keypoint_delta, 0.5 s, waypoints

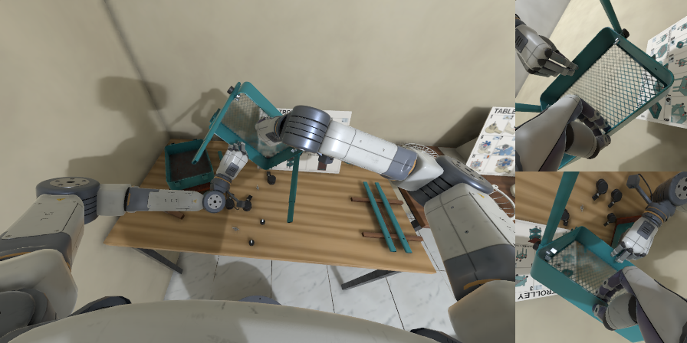R 60 293 456, 15 8 99, -65 76 4, 0, tips 16 41 123, 24 53 125, 7 52 125, -10 43 56, -22 41 51. L -71 431 487, -6 11 99, -69 71 -12, 0, tips 15 -37 124, 25 -50 126, 4 -50 123, -10 -43 56, -22 -42 51. Base. Head 5 49. Camera 678, 0 76 65, 100 0 0

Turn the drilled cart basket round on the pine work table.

R574537496480502502468484502t499523489i495481490m496481487r499500500l501499500 L519461493468457498479475500t503464481i493520490m501511494r500500500l500500500 B500500500 E500500
